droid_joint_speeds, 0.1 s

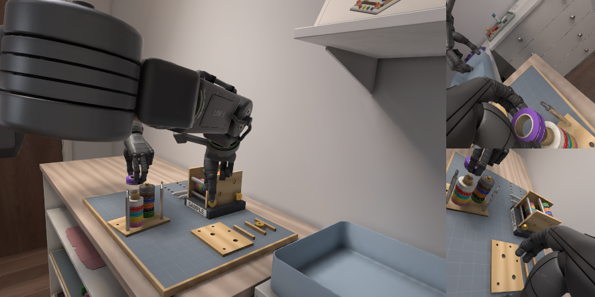R joints 93 92 -101 119 105 -50 -32, 411 -324 191, 0 0 -100, 62 79 0, 53, tips 13 6 104, 20 72 105, 5 72 105, -8 34 56, -18 32 50. L joints 77 27 -91 116 80 -52 -5, 366 -67 160, 0 -1 -100, 6 100 -1, 37, tips 12 -13 104, 20 -63 105, 5 -64 105, -9 -35 47, -18 -35 42. Torso joints 730. Base. Camera 19 -768 401, 67 71 -20, 73 -68 6

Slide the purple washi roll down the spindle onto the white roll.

[0.00, 0.00, 0.00, 0.00, 0.00, 0.00, 0.00, 0.33, 0.000, 0.000, 0.000, 0.000, 0.000, 0.000, 0.000, 0.000, 0.000, 0.000, 0.000, 0.000, 0.000, 0.000, 0.000, -0.06, -0.01, -0.04, -0.04, -0.06, 0.04, -0.02, 0.72, 0.000, 0.000, 0.000, 0.000, 0.000, 0.000, 0.000, 0.000, 0.000, 0.000, 0.000, 0.000, 0.000, 0.000, 0.000, 0.000, 0.000, 0.000, 0.00]
